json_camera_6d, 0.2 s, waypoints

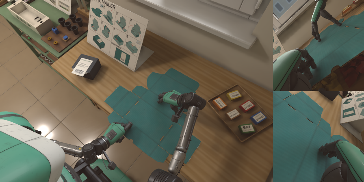R 161 84 928, 8 49 87, -72 -57 39, 96, tips 15 -12 123, 21 106 124, 4 106 126, -13 107 122, -28 104 102. L -46 203 912, 40 13 91, -55 82 12, 29, tips 16 -16 107, 16 -77 108, 6 -44 75, -10 -40 66, -21 -39 59. Base. Camera 870, -9 -50 -86
{"right": {"position": [0.161, 0.084, 0.928], "rotation": [-0.685, 0.662, -0.303, -0.723, -0.571, 0.388], "gripper": 0.096, "thumb": [0.015, -0.012, 0.123], "index": [0.021, 0.106, 0.124], "middle": [0.004, 0.106, 0.126], "ring": [-0.013, 0.107, 0.122], "little": [-0.028, 0.104, 0.102]}, "left": {"position": [-0.046, 0.203, 0.912], "rotation": [0.733, 0.550, -0.399, -0.552, 0.825, 0.123], "gripper": 0.029, "thumb": [0.016, -0.016, 0.107], "index": [0.016, -0.077, 0.108], "middle": [0.006, -0.044, 0.075], "ring": [-0.010, -0.040, 0.066], "little": [-0.021, -0.039, 0.059]}, "base": [0.000, 0.000, 0.000]}

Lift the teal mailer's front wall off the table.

{"right": {"position": [0.162, 0.088, 0.933], "rotation": [-0.690, 0.655, -0.307, -0.718, -0.565, 0.408], "gripper": 0.096, "thumb": [0.015, -0.011, 0.124], "index": [0.021, 0.106, 0.124], "middle": [0.003, 0.107, 0.126], "ring": [-0.013, 0.107, 0.122], "little": [-0.028, 0.104, 0.102]}, "left": {"position": [-0.034, 0.175, 0.897], "rotation": [0.733, 0.545, -0.406, -0.587, 0.809, 0.026], "gripper": 0.029, "thumb": [0.016, -0.016, 0.107], "index": [0.016, -0.078, 0.109], "middle": [0.006, -0.044, 0.074], "ring": [-0.010, -0.040, 0.066], "little": [-0.021, -0.039, 0.059]}, "base": [0.000, 0.000, -0.001]}
